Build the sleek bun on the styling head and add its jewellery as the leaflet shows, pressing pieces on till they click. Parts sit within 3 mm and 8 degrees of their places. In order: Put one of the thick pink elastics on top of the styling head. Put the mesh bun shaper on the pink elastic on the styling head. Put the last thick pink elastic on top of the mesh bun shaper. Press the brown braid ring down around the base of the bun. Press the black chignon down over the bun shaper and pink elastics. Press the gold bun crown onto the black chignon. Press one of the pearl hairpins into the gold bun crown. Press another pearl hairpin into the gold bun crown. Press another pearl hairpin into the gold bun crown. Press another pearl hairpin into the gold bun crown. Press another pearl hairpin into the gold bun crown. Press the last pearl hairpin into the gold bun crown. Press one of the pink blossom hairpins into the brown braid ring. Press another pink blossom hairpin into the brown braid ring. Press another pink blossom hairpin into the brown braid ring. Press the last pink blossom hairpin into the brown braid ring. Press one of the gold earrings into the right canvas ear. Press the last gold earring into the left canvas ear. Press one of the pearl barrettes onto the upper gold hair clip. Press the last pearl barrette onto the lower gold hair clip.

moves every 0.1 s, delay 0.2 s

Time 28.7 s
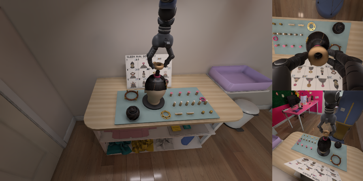C542 R535580400500600500400500494054t500462676i515538678m485540678e609469320

hold
hold
R499503501
R500508501
R499512500
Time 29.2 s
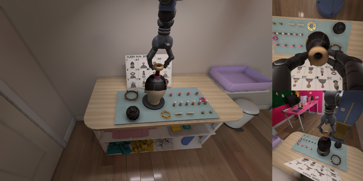C542 R535581400500600500400500494054t500462676i515538678m485540678e609469321

R499513500
R499514499
R499513499
R498512499e502508505
R498511499e501507504
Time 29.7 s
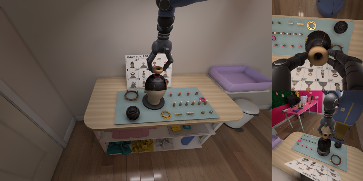C542 R535587401500600500400500494054t500462676i515538678m485540678e610473323

R499509499e502506504
R499506499e502505503
R499503499
hold
hold
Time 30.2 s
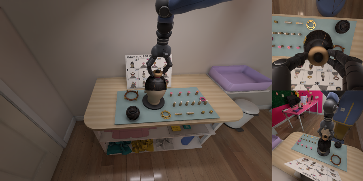C542 R535593401500600500400500494054t500462676i515538678m485540678e611476325

hold
Rt500507499i500494499m500494499
Rt500501500i500499500m500499500
Rt500499500i500502500m500502500
Rt500498500i500503500m500503500
Rt500497500i500504500m500504500
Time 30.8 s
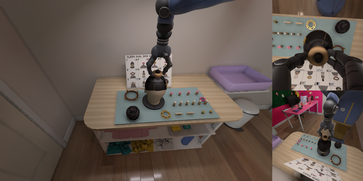C542 R535593401500600500400500494056t500461676i515538678m485540678e611476325

Rt500493500i500506500m500506500
Rm500504500
Rm500502500
hold
hold
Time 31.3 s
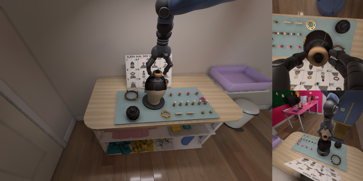C542 R535593401500600500400500494069t500454676i515545678m485546678e611476325

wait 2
R499495499
R499489499
R498485499
R498484499
R499488499
R499493499
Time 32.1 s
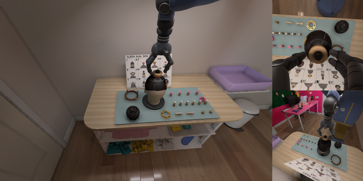C542 R535589401500600500400500494070t500453676i515545678m485546678e610474324

hold
hold
hold
R501489499t500508500i500492500m500492500
R505479499t500502500i500499500m500499500
R514476499t500506500i500495500m500496500e506489488
